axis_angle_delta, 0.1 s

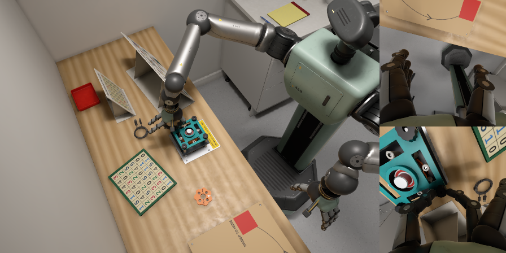R 581 -335 119, 5 -3 -100, 87 -49 6, 20, tips 0 -22 145, 23 104 128, 0 15 147, -23 103 129. L 440 282 276, 0 0 -100, 0 -100 0, 126, tips 0 76 145, 23 -74 147, 0 -74 147, -23 -74 147. Base. Camera 887 263 1222, -29 -43 -86, -80 60 -4

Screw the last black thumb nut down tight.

right position: 0.0 0.0 0.1; rotation: -0.02 0.02 1.00 1.1; gripper: 0.6; thumb: 0.0 0.1 0.0; index: 0.0 0.0 0.0; middle: 0.0 -0.2 0.0; ring: 0.0 0.1 -0.1
left position: 0.0 0.0 0.0; rotation: -0.88 -0.47 0.03 0.1
base: 0.0 0.0 0.0
